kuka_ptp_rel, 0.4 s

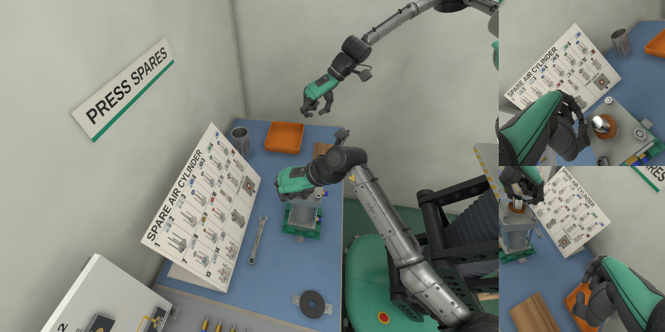R joints 112 69 -123 115 75 -40 28, 481 -226 229, -1 1 -100, 90 43 0, 8, tips 17 30 106, 18 64 108, 6 44 74, -10 40 66, -21 39 60. L joints 50 35 -58 106 30 -78 50, 512 76 186, 0 0 -100, -99 14 0, 2, tips 17 -34 106, 19 -58 108, 7 -43 68, -10 -40 60, -21 -40 54. Torso joints 360. Base. Camera 475 452 729, 25 -63 -74, -96 -26 -10

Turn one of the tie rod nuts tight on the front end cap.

R: PTP_REL {A1 0.03, A2 0.12, A3 -0.01, A4 0.07, A5 -0.01, A6 0.00, A7 -0.05}
R: GRIP(8.1)
L: PTP_REL {A1 3.83, A2 3.91, A3 0.23, A4 -8.58, A5 32.07, A6 14.56, A7 -50.47}
L: GRIP(0.0)
L: SET_thumb({thumb_x 0.1, thumb_y 2.7, thumb_z 1.4})
L: SET_index({index_x -0.5, index_y -1.3, index_z 0.2})
L: SET_middle({middle_x 0.0, middle_y -0.1, middle_z -2.9})
L: SET_ring({ring_x 0.1, ring_y -0.8, ring_z -1.7})
L: SET_little({little_x -0.3, little_y -0.8, little_z -1.2})
